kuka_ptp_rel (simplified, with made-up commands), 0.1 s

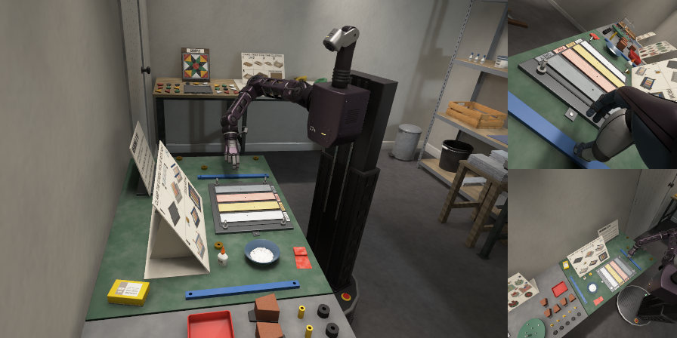R joints 27 86 -58 115 109 -39 -58, 333 -275 70, -4 2 -100, 40 92 1, 39, tips 13 13 105, 20 65 106, 5 65 105, -9 34 55, -17 33 50. Torso joints 693. Base. Camera 1052 884 765, -52 -72 -46, -83 55 7

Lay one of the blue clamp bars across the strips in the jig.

PTP_REL {A1 -0.19, A2 0.37, A3 -0.11, A4 0.04, A5 0.15, A6 0.53, A7 -0.49}
GRIP(37.2)
SET_index({index_x 0.0, index_y 1.5, index_z 0.5})
SET_middle({middle_x 0.5, middle_y 2.0, middle_z 0.4})
